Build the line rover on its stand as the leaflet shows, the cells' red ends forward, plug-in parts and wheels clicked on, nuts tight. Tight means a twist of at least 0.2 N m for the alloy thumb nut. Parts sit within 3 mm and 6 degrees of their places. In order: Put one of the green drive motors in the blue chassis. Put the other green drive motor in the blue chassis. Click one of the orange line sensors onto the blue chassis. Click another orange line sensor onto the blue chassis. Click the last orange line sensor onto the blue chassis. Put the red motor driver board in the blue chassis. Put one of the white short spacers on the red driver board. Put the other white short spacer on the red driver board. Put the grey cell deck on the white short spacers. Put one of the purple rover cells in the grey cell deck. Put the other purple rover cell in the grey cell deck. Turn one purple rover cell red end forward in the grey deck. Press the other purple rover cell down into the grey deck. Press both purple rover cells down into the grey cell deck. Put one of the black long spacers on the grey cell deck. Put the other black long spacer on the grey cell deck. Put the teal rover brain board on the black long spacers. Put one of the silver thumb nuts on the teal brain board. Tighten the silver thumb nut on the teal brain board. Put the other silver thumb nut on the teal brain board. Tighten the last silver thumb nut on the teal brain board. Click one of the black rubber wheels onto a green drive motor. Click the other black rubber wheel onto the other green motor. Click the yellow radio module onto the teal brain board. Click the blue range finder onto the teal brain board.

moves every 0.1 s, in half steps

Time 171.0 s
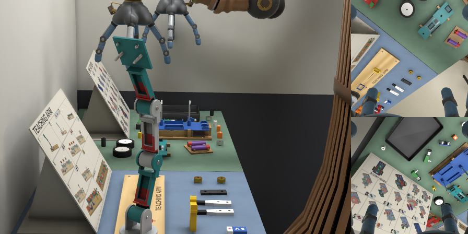C516 R502584839500600500496500400195t500390679i609500679m500609679r391500679e602546837 L471581711500600500503500600196t500610679i610500679m500390679r390500679e573535715

R502498500 L502498500
B501503500
B502510500
B504520500
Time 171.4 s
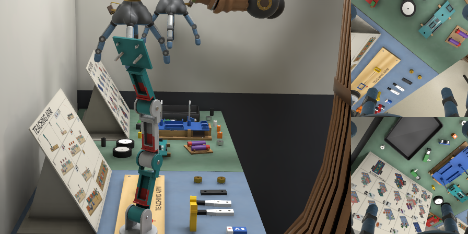C516 R501585837500600499496499400195t500390679i609500679m500609679r391500679e601546835 L471581709500600500503500600196t500610679i610500679m500390679r390500679e573534713

R503498493 L503500493 B506530500
B507539500
B509547500
B510552500
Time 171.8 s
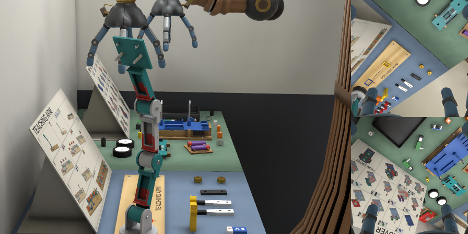C516 R497584818500600500496500400195t500390679i609500679m500609679r391500679e597546819 L466581690500600500503500600196t500610679i610500679m500390679r390500679e569534697

B511556500
B511557500
B511557500
B510556500
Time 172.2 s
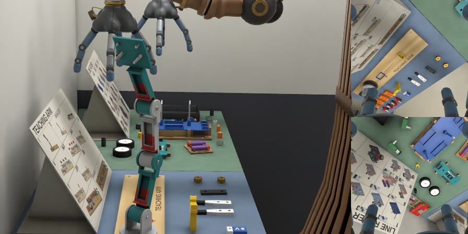C516 R491585792500600500496500400195t500390679i609500679m500609679r391500679e592546794 L460581665500600500503500600196t500610679i610500679m500390679r390500679e563534672

B510553500
B509547500
B508541500
B506533500
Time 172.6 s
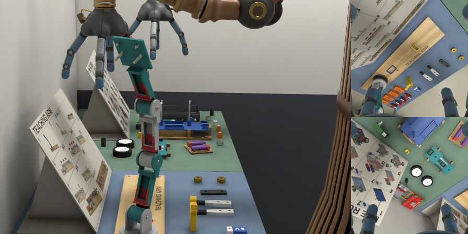C516 R487584772500600500496500400195t500390679i609500679m500609679r391500679e587546772 L456582644501600500503500600196t500610679i610500679m500390679r390500679e559535651

B504523500
B503513500
hold
hold
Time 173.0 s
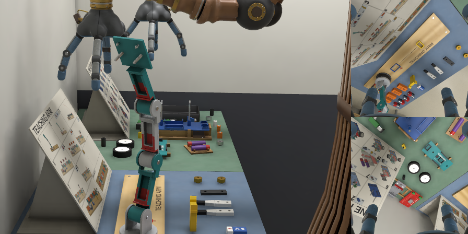C516 R486584768500600500496500400195t500390679i609500679m500609679r391500679e585546766 L455581640500600500504500600196t500610679i610500679m500390679r390500679e557535644

hold
hold
hold
hold
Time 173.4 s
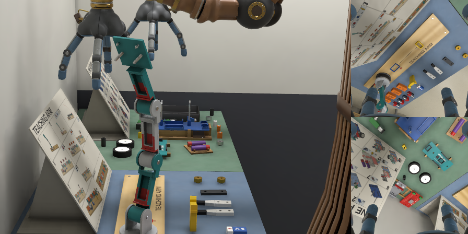C516 R486585768500600500496500400195t500390679i609500679m500609679r391500679e585546766 L455581640500600500504500600196t500610679i610500679m500390679r390500679e557534644

hold
hold
hold
hold
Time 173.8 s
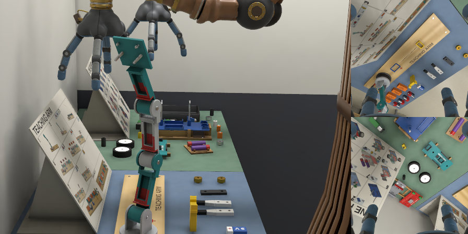C516 R485584768500600500496500400195t500390679i609500679m500609679r391500679e585546766 L455581640500600500503500600196t500610679i610500679m500390679r390500679e557535644

hold
R500496502
R498492502500504502500
R495488505503506504500
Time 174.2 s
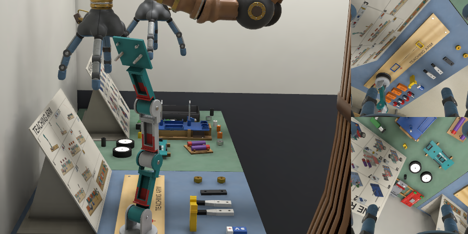C516 R485584769499600500494500400195t500390679i609500679m500609679r391500679e585546766 L455581640500600500504500600196t500610679i610500679m500390679r390500679e557535644

R494484509505508503500
R491478514505512505500e486496491
R489474516504514507500e487496486
R487470517506516509500e485494489
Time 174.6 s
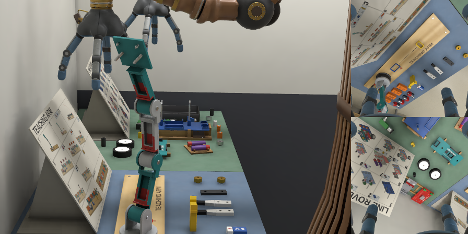C516 R482579772495600504485503401195t500390679i609500679m500609679r391500679e584546764 L455581640500600500504500600196t500610679i610500679m500390679r390500679e557535644

R486466521506518509500e484492489
R484462524506522509500e481492487
R485458527508524511500e481492486
R488456529508526511500e482494481
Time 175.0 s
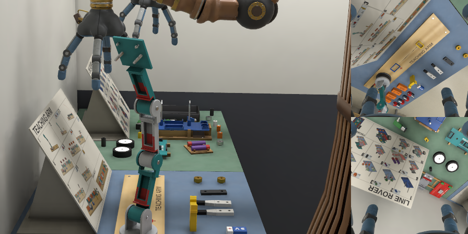C516 R478570778489599511468507406195t500390679i609500679m500609679r391500679e581545762 L455581640500600500504500600196t500610679i610500679m500390679r390500679e557534644

R489454529507528513500e482492479
R492452530507532513500e483492477
R496452531507534513500e483490475
R500452533507534513500e482490473
